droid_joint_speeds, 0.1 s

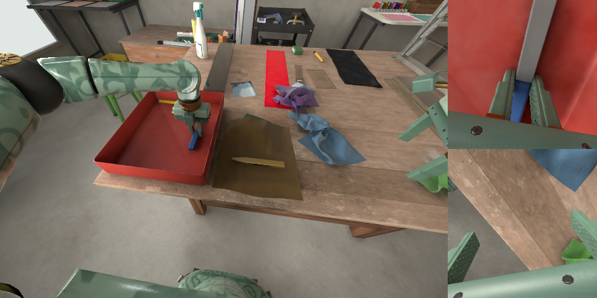R joints 109 72 -77 113 145 -132 20, 467 -371 158, -1 0 -100, 94 -34 -1, 110. L joints 110 30 -106 84 121 -91 79, 597 167 17, 1 0 -100, -1 -100 0, 19. Torso joints 184. Base. Head 8 52. Camera 213 10 428, 61 9 -79, 14 -99 0

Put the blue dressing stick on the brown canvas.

[0.00, 0.00, 0.00, 0.00, 0.00, 0.00, 0.00, 0.00, 0.10, 0.02, 0.01, 0.05, 0.10, -0.08, 0.05, 0.88, 0.000, 0.000, 0.000, 0.00, 0.00, 0.00]
